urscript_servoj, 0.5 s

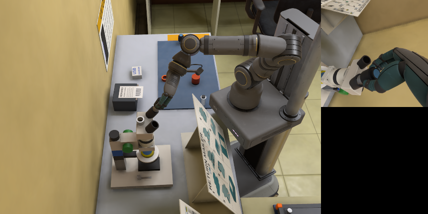R joints 82 -35 57 114 76 62 -104, 480 37 379, 43 -19 -88, 62 77 14, 25, tips 13 20 104, 18 57 105, 4 58 105. Torso joints 574. Base. Camera 792 702 1225, -27 -59 -76, -89 45 -3
servoj([1.4330, -0.6107, 0.9879, 1.9925, 1.3260, 1.0794, -1.8223])
rq_move(176)
set_thumb([0.013, 0.020, 0.104])
set_index([0.018, 0.057, 0.105])
set_middle([0.004, 0.058, 0.105])
set_torso([0.574])
set_base([0.000, 0.000, 0.0000])

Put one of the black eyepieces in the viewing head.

servoj([1.3461, -0.6874, 0.9283, 2.1186, 1.4588, 0.9914, -1.9919])
rq_move(223)
set_thumb([0.014, 0.039, 0.099])
set_index([0.017, 0.046, 0.102])
set_middle([0.004, 0.050, 0.102])
set_base([0.000, 0.000, 0.0002])
